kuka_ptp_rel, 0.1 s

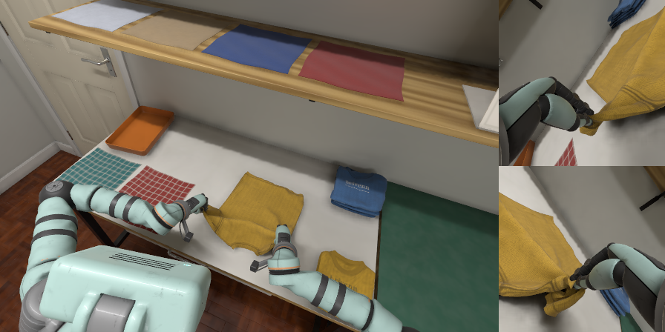R joints 77 68 -62 136 55 -92 103, 527 -135 895, 36 0 -93, 91 24 35, 0, tips 8 37 105, 18 40 105, 2 46 107. L joints 80 71 -67 135 53 -86 103, 532 146 884, 34 1 -94, -91 24 -33, 0, tips 9 -32 105, 18 -39 104, 2 -41 107. Torso joints 144. Base. Camera 128 -150 1641, 64 22 -74, 38 -92 5

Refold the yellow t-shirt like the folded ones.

R: PTP_REL {A1 -0.52, A2 0.09, A3 -0.12, A4 0.53, A5 0.04, A6 -0.13, A7 0.48}
L: PTP_REL {A1 -0.13, A2 0.02, A3 -0.08, A4 0.41, A5 0.61, A6 -0.33, A7 0.29}
